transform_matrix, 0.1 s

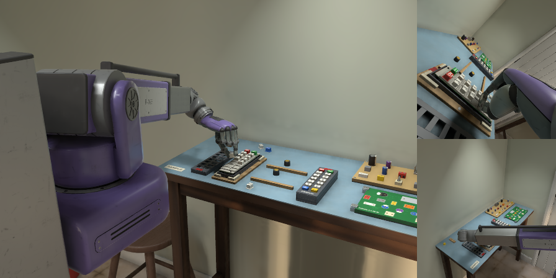R 668 79 58, -14 -34 -93, 3 -94 34, 0, tips 16 37 122, 16 63 122, 7 33 70, -8 29 64, -17 31 56. Base. Camera -411 -571 559, 78 53 -34, 55 -83 -3
matrix: 0.989 0.028 -0.145 0.668 -0.023 -0.941 -0.337 0.079 -0.146 0.336 -0.930 0.058; gripper: 0.000; thumb: 0.016 0.037 0.122; index: 0.016 0.063 0.122; middle: 0.007 0.033 0.070; ring: -0.008 0.029 0.064; little: -0.017 0.031 0.056
base: 0.000 0.000 0.000

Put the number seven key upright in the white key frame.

matrix: 0.989 0.027 -0.144 0.668 -0.024 -0.939 -0.343 0.079 -0.144 0.343 -0.928 0.056; thumb: 0.016 0.048 0.117; index: 0.017 0.051 0.119; middle: 0.007 0.032 0.070; ring: -0.008 0.029 0.063; little: -0.017 0.031 0.057
